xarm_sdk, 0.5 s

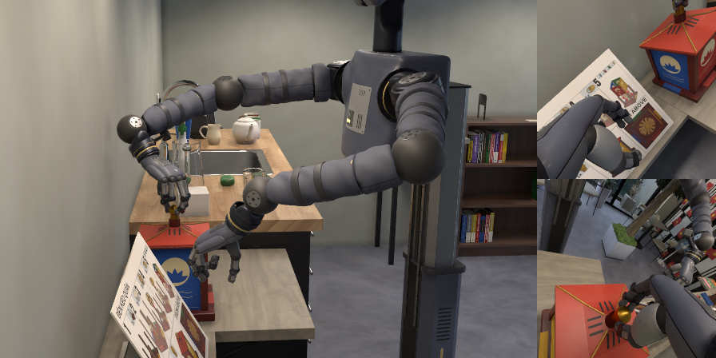R 573 -60 265, -5 6 -100, -67 74 8, 21, tips 15 29 124, 24 65 125, 6 64 125, -10 40 63, -21 39 57. L 522 250 203, -7 -12 -99, -87 50 0, 44, tips 15 -17 124, 23 -76 126, 6 -77 126, -10 -40 66, -22 -39 59. Base. Camera 771 1583 735, -25 -94 -23, -97 26 1
right.set_servo_cartesian([573.0, -59.9, 265.0, 175.6, 0.4, -137.7])
right.set_gripper_position(184)
right.move_thumb(14.7, 28.9, 124.0)
right.move_index(23.6, 65.1, 125.3)
right.move_middle(6.1, 64.3, 124.8)
right.move_ring(-9.6, 40.0, 63.2)
right.move_little(-21.3, 39.2, 56.9)
left.set_servo_cartesian([521.8, 250.1, 202.8, -179.9, -7.9, -119.8])
left.set_gripper_position(388)
left.move_thumb(15.2, -17.3, 124.5)
left.move_index(23.4, -75.7, 125.7)
left.move_middle(6.3, -76.6, 125.7)
left.move_ring(-10.0, -40.3, 65.7)
left.move_little(-21.7, -38.8, 59.5)
base.move(0.0, 0.0, 0.0)

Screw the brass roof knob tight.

right.set_servo_cartesian([571.5, -60.2, 265.9, 176.3, -0.1, -173.2])
right.set_gripper_position(46)
right.move_thumb(16.9, 47.8, 118.0)
right.move_index(22.7, 55.1, 122.3)
right.move_middle(6.3, 55.0, 121.8)
right.move_ring(-9.5, 40.0, 58.2)
right.move_little(-20.7, 40.0, 52.8)
left.set_servo_cartesian([521.0, 250.3, 203.2, -179.9, -7.9, -119.9])
left.set_gripper_position(386)
left.move_thumb(15.3, -16.9, 124.5)
left.move_index(23.4, -75.7, 125.8)
left.move_middle(6.3, -76.4, 125.7)
left.move_ring(-10.1, -41.0, 64.8)
left.move_little(-21.4, -38.8, 59.5)
